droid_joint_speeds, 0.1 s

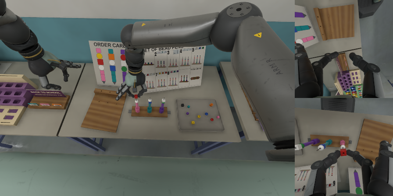R joints 96 -3 -111 76 -70 22 72, 480 77 201, -20 4 -98, -14 99 7, 12, tips 0 -17 145, 23 92 138, 0 13 147, -23 92 138. L joints 131 65 -127 117 -84 15 120, 446 377 333, 0 -1 -100, -95 30 0, 27, tips 0 23 144, 23 -100 131, 0 -22 146, -23 -102 129. Torso joints 853. Base. Head 2 59. Camera 123 5 764, 52 2 -86, 4 -100 0

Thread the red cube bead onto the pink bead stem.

[-0.11, -0.01, -0.06, -0.06, 0.06, -0.07, -0.04, 1.00, 0.000, 0.000, 0.000, 0.000, 0.000, 0.000, 0.000, 0.000, 0.000, 0.000, 0.000, 0.000, 0.00, 0.00, 0.00, 0.00, 0.00, 0.00, 0.00, 0.78, 0.000, 0.000, 0.000, 0.000, 0.000, 0.000, 0.000, 0.000, 0.000, 0.000, 0.000, 0.000, 0.000, 0.000, 0.000, 0.00, 0.00, 0.00]
